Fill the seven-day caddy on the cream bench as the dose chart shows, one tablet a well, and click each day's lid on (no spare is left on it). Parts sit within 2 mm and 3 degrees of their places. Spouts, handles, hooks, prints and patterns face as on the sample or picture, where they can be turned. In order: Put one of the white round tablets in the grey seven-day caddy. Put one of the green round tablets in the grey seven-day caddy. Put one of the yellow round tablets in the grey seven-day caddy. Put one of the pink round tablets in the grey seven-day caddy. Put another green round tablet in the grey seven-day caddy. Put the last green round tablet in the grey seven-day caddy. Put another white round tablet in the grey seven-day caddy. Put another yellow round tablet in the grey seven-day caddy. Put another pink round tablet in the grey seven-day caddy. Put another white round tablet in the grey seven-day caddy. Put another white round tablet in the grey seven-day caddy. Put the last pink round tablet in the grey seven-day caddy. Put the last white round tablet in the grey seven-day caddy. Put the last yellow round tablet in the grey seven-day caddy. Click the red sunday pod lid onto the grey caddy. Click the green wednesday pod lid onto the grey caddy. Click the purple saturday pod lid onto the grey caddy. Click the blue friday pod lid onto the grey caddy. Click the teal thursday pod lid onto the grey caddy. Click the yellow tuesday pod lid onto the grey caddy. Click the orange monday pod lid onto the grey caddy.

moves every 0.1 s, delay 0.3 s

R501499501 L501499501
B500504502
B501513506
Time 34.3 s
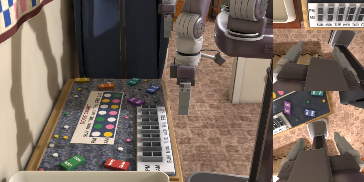C525 R536601617501600500518500598094e573485626 L535613474500600501518499598094e560497502

B502525512
B503537518
B503547522
B504555526
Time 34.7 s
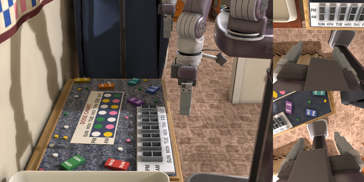C525 R535601615501600500517500599094e572485623 L536613472500600500518500598094e560497499

B504559528
B504559528
B503556527
B503553525
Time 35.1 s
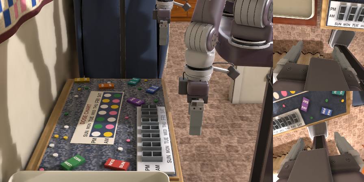C525 R528601586501600500510500600094e565485602 L539613443500600501510499599094e561497477

B503544521
B503535517
B502522511
R501500504 B501510505
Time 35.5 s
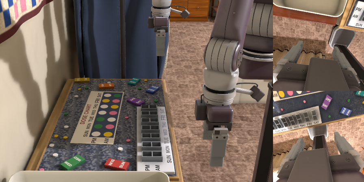C525 R523601556501600501502499600094e558485574 L545614414500600501503499600094e564497450

hold
hold
hold
hold
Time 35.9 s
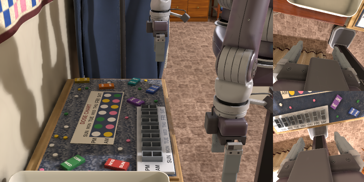C525 R521601545501600501499499600094e556485561 L547614404500600501500499600094e566497438

hold
hold
hold
hold
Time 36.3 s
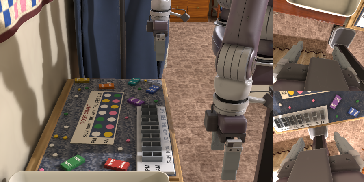C525 R521601546501600500499500600094e556485561 L547614405500600501500499600094e566497437

R494500512500504501460 L490495510500500500460
R487500522500509501460 L479492517500500501460
R480500533500513501460 L469489525500500501460
R476500540500516502477 L462487531500500502476
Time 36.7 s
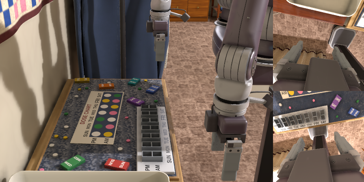C525 R521601546501600500500500600093e556485561 L547613406500600501500499600094e566497437

R475500543501518502500 L458485533
R474500544501518502500 L457484534500500502500
R474500545501518502500 L456484534
R474499545501519503500 L457484535501500503500
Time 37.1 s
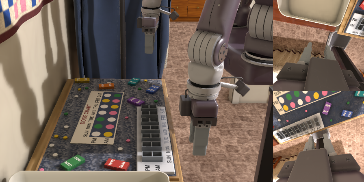C525 R512601560499600500520500598031e552486568 L533609416499600500500500600041e560494445

R474499545502519503500 L457484535
R473499546502518502500 L456484534500500503500
R473500546502518502500 L456485534
R473500546502519502500 L456485535501500502500
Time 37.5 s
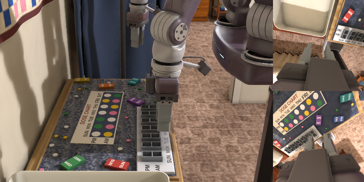C525 R502601576497600501543501590031e546489577 L516603429497600500499500600041e554492455

R473500545502519502500 L456485535501500502500
R474500544502518502500 L457484534501500503500
R474499544503518502500 L458484533
R475499545503518502500 L460485531500501502500
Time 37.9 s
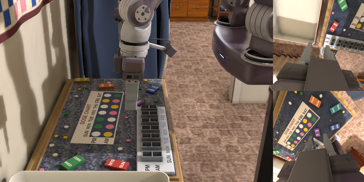C525 R490602595496600504566500575031e540494586 L497597443495600499499501600041e547492464

R475499544502518502500 L466488526500501502500
R476500542502518502500 L473490521
R479499535502515502500 L486494512
R484499527502511501500
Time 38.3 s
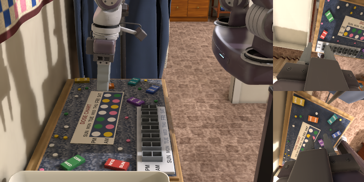C525 R477602617495600508585500552031e534501594 L477590459493600499500501600041e540495471

R492499515502506501500 L501499499
hold
hold
hold
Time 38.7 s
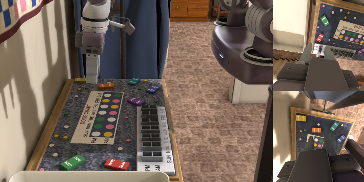C525 R469602629496599510593500536031e528511602 L471589463492600499500501600041e537497473

hold
hold
R502498499
L502499499
hold
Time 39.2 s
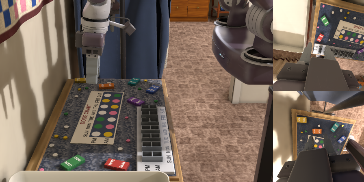C525 R468602631496599512594500534031e528512602 L471589463492600500500500600041e536497473

hold
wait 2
R501502500 L502501500
R501506499e499509500 L502506500e499507500
R501511499e499514500 L501512500e499514500
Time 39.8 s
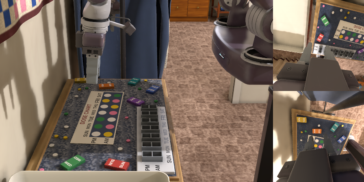C525 R468602630496599512594500534031e528511602 L471588463492600500500500600041e537497473

R501516500e499518500 L501517500e499519500
R501520500e498521501 L501520499e498520500
R502522500e498522501 L501522499e498521499
R501519499e499520500 L501519500e498520500
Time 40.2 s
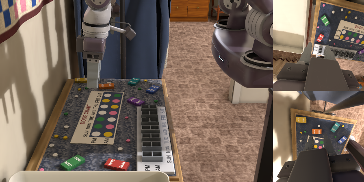C525 R468605630496599512594500534031e528514602 L472592463492600500500500600041e536500473

R501518499e499520500 L501518500e499520500
R501516500e499520500 L501517500e499519500
R501518500e499520500 L501518499e499519500
R501516500e499519500 L501516500e500519500
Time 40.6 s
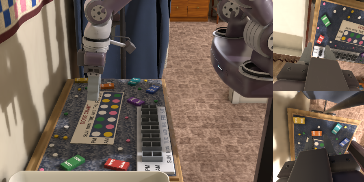C525 R468614630496599512594500534031e527523602 L471601463492600500500500600041e536508473

R501517499e499520500 L501518500e500519500
R501517499e499520500 L502518500e499519500
R501516500e499519500 L502517499e500519500
R501516500e499519500 L501516499e500519500
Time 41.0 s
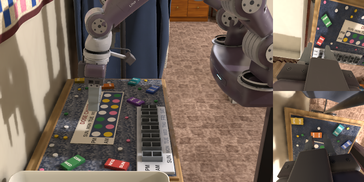C525 R468623630496599512594500534031e527531602 L471610463491600500500500600041e536516473

R502517500e499520500 L501517500e499519500
R501517499e499520500 L501517500e499519500
R501517499e499520500 L501517500e499520500
R501519499e499521500 L501518499e499520500
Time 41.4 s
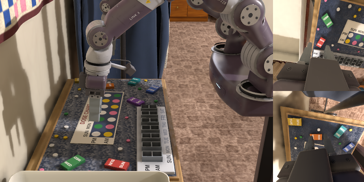C525 R468631630496599512594500534031e527539602 L472618463492600500500500600041e536524473

R501518500e499521500 L501518499e499520500
R501518500e499521500 L501519500e499520500
R501518500e499520500 L501518500e499520500
R501518500e499520500 L501518500e499520500
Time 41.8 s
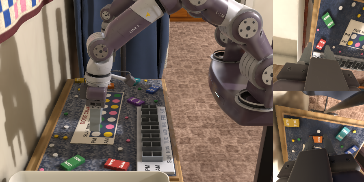C525 R468638630496599512594500534031e527547602 L472625463492600500500500600041e536532473

R501516500e499519500 L501517500e500519500
R501516499e499519500 L501517500e500519500
R501518499e499520500 L501518499e499520500
R501518500e499520500 L501518499e499519500
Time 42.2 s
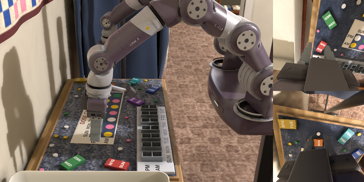C525 R468647630496599512594500534031e527555602 L471634463492600500500500600041e536540473

R501515500e500518500 L501515500e500518500
R501510500e501516499 L501510500e502516500
R501504499e501510499 L501504500
hold
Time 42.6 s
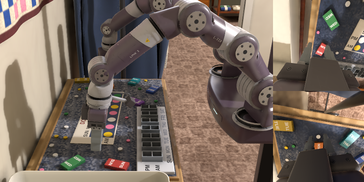C525 R468655630496599512594500534031e527563602 L472642463492600500500500600041e536548473

hold
hold
hold
R501501500
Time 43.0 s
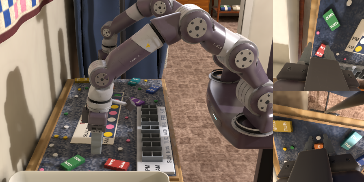C525 R468657630495599512594500534031e528567602 L472643463492600500500500600041e537552473

R500507499
R499513498
R500514499
R500512499500501500500
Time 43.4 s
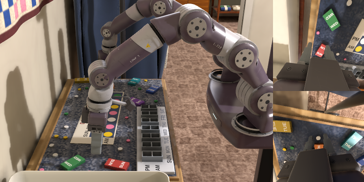C525 R468658630495599512594500534031e528567602 L471644463492600500500500600041e537552473

R501507500
R501502500500500500500
R501500500
hold
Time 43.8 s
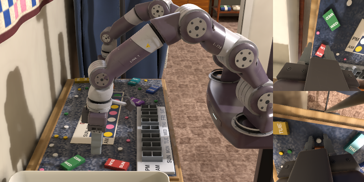C525 R468664630496599511594500533031e526570602 L471644463492600500500500600041e537552473

hold
R501499500500500500484
hold
hold
R501499499
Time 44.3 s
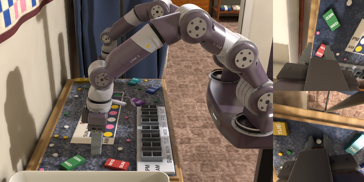C525 R468664630496599511594500534031e526571602 L471644463492600500500500600041e537552473

R502494497500499500500
R504485495500497500500
R508477488500494500500
R514476477500492500500
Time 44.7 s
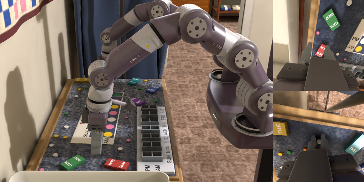C525 R468664630496599511594500534017e526571602 L471644463492600500500500600041e537552473

R520477467500490500500
R524481461500489500500
R526486457500488500500
R527490455499488499500
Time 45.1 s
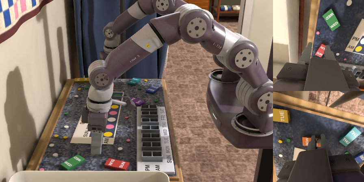C525 R472655623495599511590500543017e530563599 L472644463492600499500501600041e537552473

R528492455499488499500
R528494455499488499500
R528497454500487499500
R528498454500487499500
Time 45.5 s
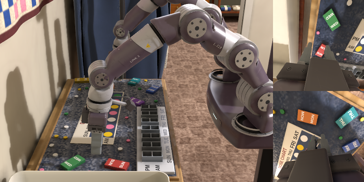C525 R481650607493599511583500556017e539550589 L472644463492600500500500600041e537553473

R528500454499488499500
R528501454499488500500
R528502455499488500500
R528503455499488499500
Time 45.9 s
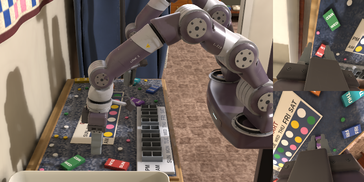C525 R493648588491599510571499570017e548543580 L472644463492600500500500600041e537553473

R526505458499489499500
R522507463499490499500
R518508471499492499500
R512508480499494500500
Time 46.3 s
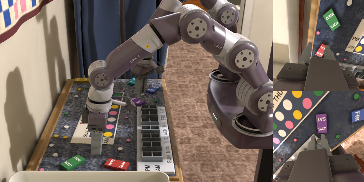C525 R506649567490599508556499583017e555539571 L472644463492600500500500600041e537553473

R508507489499496500500
hold
hold
hold
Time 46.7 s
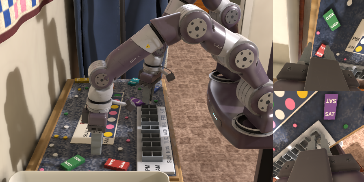C525 R512652556489599507548499588017e557539566 L472644463492600500500500600041e536553473

hold
hold
hold
hold
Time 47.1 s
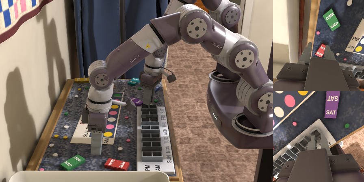C525 R512653555489599506546500589017e557540565 L472644463492600500500500600041e537553473

R500500506
R499501510
R499503509
R499505506
R500506503
R501506501
